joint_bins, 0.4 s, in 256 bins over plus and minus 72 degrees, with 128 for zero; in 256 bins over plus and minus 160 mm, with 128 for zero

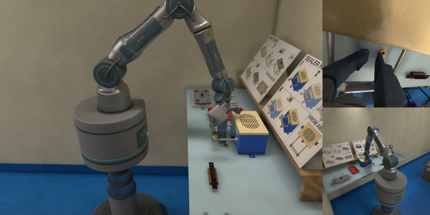R joints -8 44 113 -35 25 -149, 533 6 22, 5 -24 -97, 14 -96 25, 20. Torso joints 205. Base. Camera 527 -956 644, -24 87 -43, 97 25 -5

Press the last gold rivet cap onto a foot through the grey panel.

130 124 134 106 118 149 56 128 128 128 128
